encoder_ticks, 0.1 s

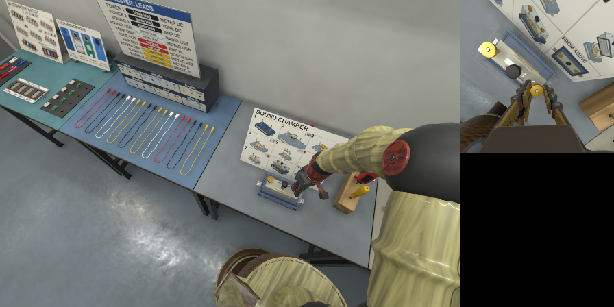R joints -22 10 44 104 0 21 -37, 445 167 114, 1 0 -100, 85 -52 0, 26. Torso joints 314. Base. Camera 30 234 986, 38 29 -88, 61 -79 0
1800,2164,2551,3227,2052,2290,1628,26,314,0,0,2048

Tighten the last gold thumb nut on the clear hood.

1798,2161,2552,3231,2044,2289,1928,16,314,0,0,2048
